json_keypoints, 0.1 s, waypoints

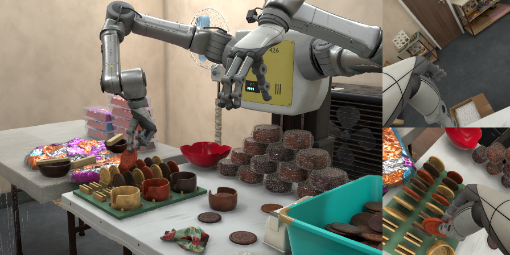R 493 -266 165, 46 -5 -89, -88 7 -46, 0, tips 17 41 134, 19 59 135, 7 48 68, -11 47 60. L 699 363 425, 0 0 -100, -100 0 0, 104, tips 9 10 133, 25 -112 135, 6 -113 135, -11 -113 131. Base. Camera 1422 922 560, -70 -69 -21, -70 71 0
{"right": {"points": [437.8, -260.1, 271.2, 501.6, -267.0, 169.4, 483.9, -265.6, 160.2], "thumb": [17.0, 41.2, 134.2], "index": [18.8, 59.2, 135.3], "middle": [7.1, 48.2, 68.2], "ring": [-10.7, 47.0, 60.3]}, "left": {"points": [698.9, 363.0, 545.0, 636.7, 363.0, 425.2, 760.4, 363.1, 424.8], "thumb": [8.8, 10.0, 133.1], "index": [24.9, -112.4, 134.9], "middle": [6.5, -112.6, 135.3], "ring": [-11.3, -113.2, 131.3]}, "base": [0.0, 0.0, 0.000]}

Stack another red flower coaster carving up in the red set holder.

{"right": {"points": [402.9, -214.4, 260.8, 477.0, -221.0, 166.1, 460.4, -219.6, 155.1], "thumb": [18.4, 56.9, 128.7], "index": [19.5, 46.2, 130.3], "middle": [7.1, 47.7, 68.5], "ring": [-10.7, 46.4, 60.4]}, "left": {"points": [697.8, 362.4, 545.6, 635.8, 362.5, 425.6, 759.5, 362.5, 425.5]}, "base": [0.7, -0.1, 0.000]}
